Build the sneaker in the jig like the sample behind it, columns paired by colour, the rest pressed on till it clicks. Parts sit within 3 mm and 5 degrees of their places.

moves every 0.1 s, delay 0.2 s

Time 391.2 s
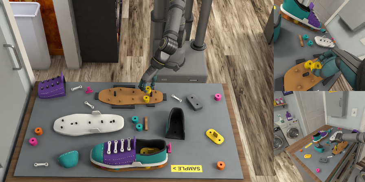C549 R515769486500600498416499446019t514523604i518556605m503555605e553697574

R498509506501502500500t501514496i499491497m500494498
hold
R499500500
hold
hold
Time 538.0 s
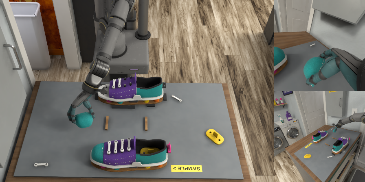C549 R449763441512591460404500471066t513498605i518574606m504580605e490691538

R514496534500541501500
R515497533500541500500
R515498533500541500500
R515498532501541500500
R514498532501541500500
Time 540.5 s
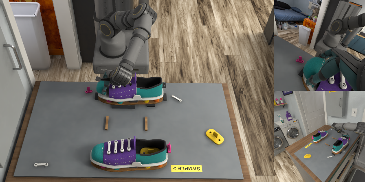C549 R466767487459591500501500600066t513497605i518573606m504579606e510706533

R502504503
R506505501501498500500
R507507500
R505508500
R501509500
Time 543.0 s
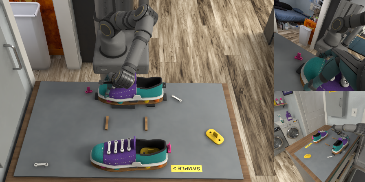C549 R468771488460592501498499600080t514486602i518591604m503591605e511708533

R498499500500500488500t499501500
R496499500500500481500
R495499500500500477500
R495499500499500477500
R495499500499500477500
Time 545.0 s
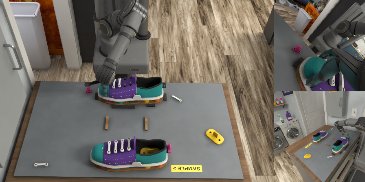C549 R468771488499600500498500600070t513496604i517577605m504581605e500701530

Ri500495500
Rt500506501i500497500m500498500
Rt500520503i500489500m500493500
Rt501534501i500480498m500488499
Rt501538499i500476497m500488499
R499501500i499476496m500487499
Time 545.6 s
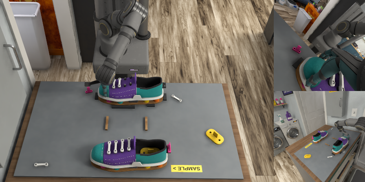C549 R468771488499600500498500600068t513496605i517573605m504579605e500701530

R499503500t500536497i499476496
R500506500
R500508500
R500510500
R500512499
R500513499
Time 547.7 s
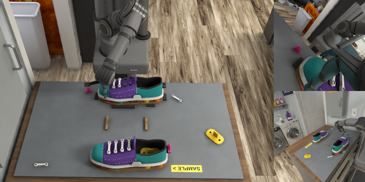C549 R468771488500600500499500600080t513485601i517593603m504592604e500701530

Rt500506502i500494502
Rt500506502i500498501m500496500
Rt500503501i500495501m500494500
Ri500493500m500494500
Ri500495500m500494500
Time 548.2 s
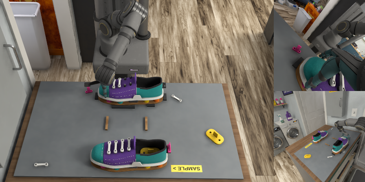C549 R468772488500600500499500600080t513491604i518587605m504586605e500701530

Rt500505501i500496500m500494501
Rt500507500i500495500m500494500
Rm500495500
Rt499500500i500496500m499500500
Ri500495500
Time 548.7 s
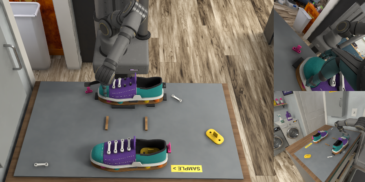C549 R468772488500600500499500600070t513495604i518577605m504579605e500701530

Ri500495500
Ri500495500
Rt500517502i500492500m500495500
Rt501534499i500482498m500489499
Rt502546495i499474496m501485499
Rm501485498
Rt501543493i499473495m500484498
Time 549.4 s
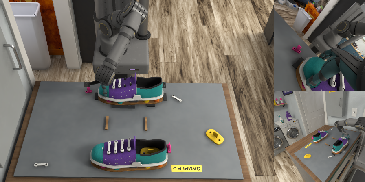C549 R467771488500600500499500600066t513497605i518572605m503578605e500701530

hold
R500501500
hold
hold
R500499500
R500497500
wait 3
R500499500t500522500i499486499m500492500
R500500500t499500500i500500501m500499500
Rt500499500i500501500m500501500
R500500500t500499500i500501500m500502500
Rt500499501i500502500m500502500
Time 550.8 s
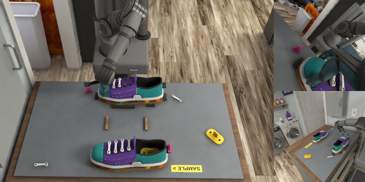C549 R467771488500600500499500600067t514497604i518573606m503579605e500701530

Rt500499500i500502500m500503500
Rt499493498i500513499m500508500
Rt499490496i500516497m500511499
hold
Rt499496498
R499493500500499500500t499500500
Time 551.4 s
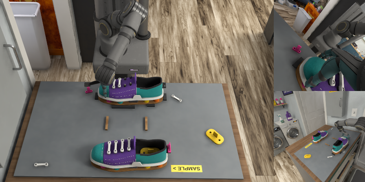C549 R468771488500600500499500600080t514491603i518585605m503587605e500701530

R500482500500497500500i499500500
R502470500500490500500t500501501
R505463500500480500500
R507462500500470500500
R508464500500465500500
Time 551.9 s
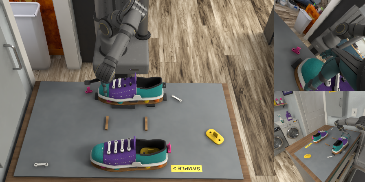C549 R468767488500600500495500600080t512487602i518591603m503592604e499699532

R508466500500463500500
R508467499501462501500
R508468499501462501500
R509468499501462500500
R509468500500463500500
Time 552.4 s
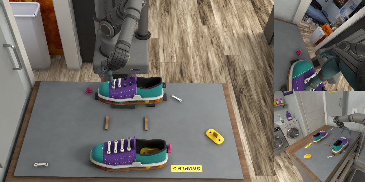C549 R471752488500600500450500586080t513487602i518591603m503592604e499691543

R508469499500463500500
R507471499500466500500
R506476499500471500500
R504483499500479500500
hold
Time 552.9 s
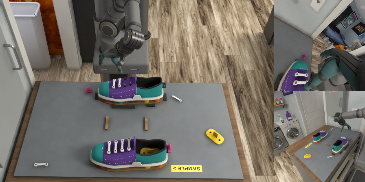C549 R475738488500600500412500548080t513487602i518591603m503592604e491684555

hold
hold
hold
R499499500m500499500
Ri499500500m500485500
Rt500501501i497499501m500459489
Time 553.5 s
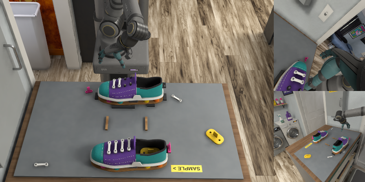C549 R476734488500600500405500531080t513487602i518591603m503592604e485682559

Rt500502501i496498501m501449469
Ri496498501m502462462
Rm502482472
hold
Rm500498494
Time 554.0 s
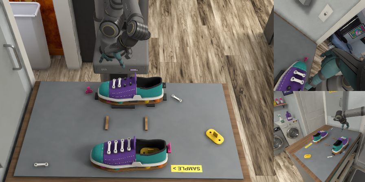C549 R476734488500600500405500531064t513489603i514590604m504541579e485682559

Rm500499495
Rm500500496 B500495500
B499483500
B498468500
B497459500
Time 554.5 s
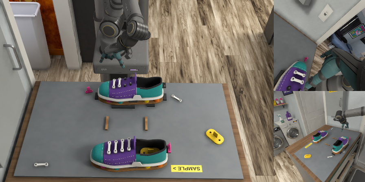C549 R476734488499600500405499531061t513489603i513589604m505536563e485682559

R497500500 B497461500
B498475500
hold
hold
hold
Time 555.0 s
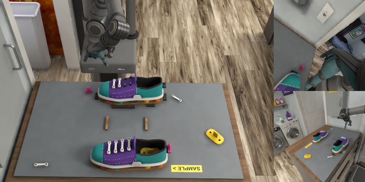C549 R458734489500600500405500531061t513489603i513589604m505537563e469682560

hold
hold
hold
hold
R499502500
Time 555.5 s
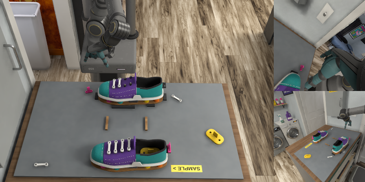C549 R460734489500600500405500531061t513489603i513589604m505537563e469682560

R499508500e500508500
R499517499e500517500
R499526499e501525500
R499531499e501527500
R499530500e500527500
R500529500e500527500
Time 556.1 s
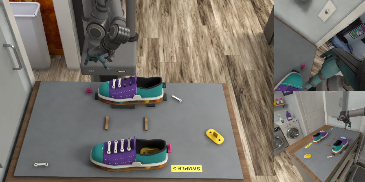C549 R459740489500600500405500531061t513489603i513589604m505537563e469686560

R500527500e500527500
R499522499e499527500
R499514499e499521500
hold
hold
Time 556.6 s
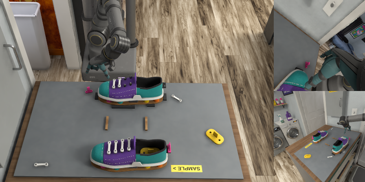C549 R460752489499600500405500531061t513489603i513589604m505537563e469697560

hold
R496493494497499501500t500501501i500499501
R491488486494497502500t500507501i500493501
R482493471487494503500t500511501i500489501
R475505458482492505500t500507502i500495502m500500499
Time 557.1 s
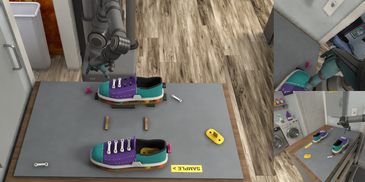C549 R459751488499600498405500530060t513490603i513588604m505537563e469700560

R469516448477490505500t500500501i500498500m500500499
R467521444475489506500t500501500i500497500m499500500
R466522442474488505500i500498499m500500501
R465522442473488504500
R465522442473488503500t500503499i500500499
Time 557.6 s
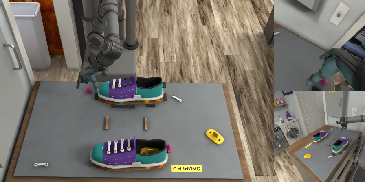C549 R448755469494596471402500519047t513497605i513578607m505537562e469701558

R464523442472488502500t500502500i500498500m500500499
R464523441473488501500t500507501i500492501m500500498
R464523440474489500500t500501500i500499500m500500499
R464523439482492500500i500501500
R463523437m500500501
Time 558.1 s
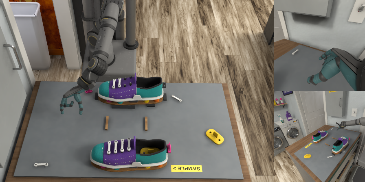C549 R434763444499578437400500502041t513502605i513575606m505537562e475705550

R462524435
R462524434
R463524436
R465522440
R470520450
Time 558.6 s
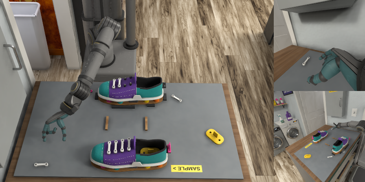C549 R419772417502570429400499497043t513501604i513577606m505537562e471718526

R477517463
R486511478
R493506490
hold
hold
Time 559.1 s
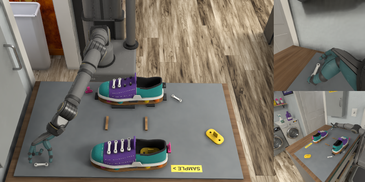C549 R409779400502570429400500497043t513501604i513577606m505537562e456738511

hold
hold
hold
R501499500
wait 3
R499500501
